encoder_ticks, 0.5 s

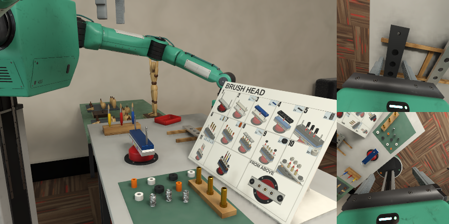R joints 98 38 -59 124 -63 115 -87, 396 -152 453, 0 0 -100, 0 -100 0, 110. L joints 78 43 -102 63 91 -68 -40, 701 409 28, 0 0 -100, -87 -49 0, 54. Torso joints 685. Base. Camera 632 -796 381, -15 96 -24, 99 15 -1
3162,2483,1374,3453,1328,3358,1058,110,2935,2539,891,2763,3083,1273,1590,54,685,0,0,2048

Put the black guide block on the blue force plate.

3162,2483,1374,3453,1328,3358,1058,110,2934,2541,892,2767,3080,1276,1593,30,685,0,0,2048
